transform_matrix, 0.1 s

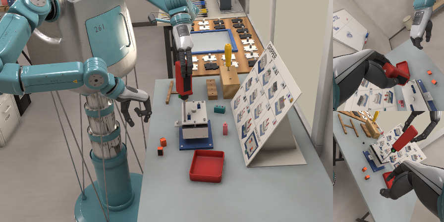R 411 -248 992, 0 0 -100, 57 82 0, 17, tips 15 24 124, 15 69 125, 7 44 74. L 479 -70 1101, 0 1 -100, -70 72 1, 37, tips 18 -21 125, 24 -75 126, 6 -71 126. Base. Camera 1039 -1012 1599, -49 71 -51, 85 52 -9
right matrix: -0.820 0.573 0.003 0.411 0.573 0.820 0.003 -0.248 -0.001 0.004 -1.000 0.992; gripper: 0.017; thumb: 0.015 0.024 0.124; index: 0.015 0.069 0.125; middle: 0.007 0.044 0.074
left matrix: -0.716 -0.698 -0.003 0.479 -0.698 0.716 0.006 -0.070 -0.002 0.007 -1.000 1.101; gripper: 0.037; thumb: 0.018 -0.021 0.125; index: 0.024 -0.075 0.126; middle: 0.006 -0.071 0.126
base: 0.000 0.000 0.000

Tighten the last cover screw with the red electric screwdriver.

right matrix: -0.820 0.573 0.004 0.410 0.573 0.820 0.002 -0.248 -0.002 0.004 -1.000 0.992; gripper: 0.018
left matrix: -0.663 -0.749 0.003 0.478 -0.749 0.663 -0.003 -0.070 0.000 -0.004 -1.000 1.112; gripper: 0.022; thumb: 0.017 -0.044 0.119; index: 0.022 -0.058 0.122; middle: 0.006 -0.062 0.122
